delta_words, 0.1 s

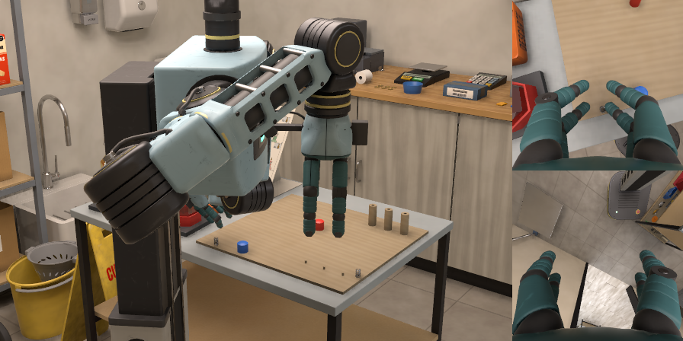R 90 377 920, 0 100 0, 11 0 99, 112, tips 19 -66 131, 19 66 131, -19 66 131, -19 -66 131. L -107 758 1791, 46 82 34, 59 0 -80, 23, tips 18 19 131, 19 -19 131, -19 -19 131, -19 19 131. Base. Camera 839, 0 33 94, 100 1 0

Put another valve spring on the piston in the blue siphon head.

R right 0i500500500m500500500 L left 1 down 4 near 2 open 1t500500500i500500500m500500501 B500500500
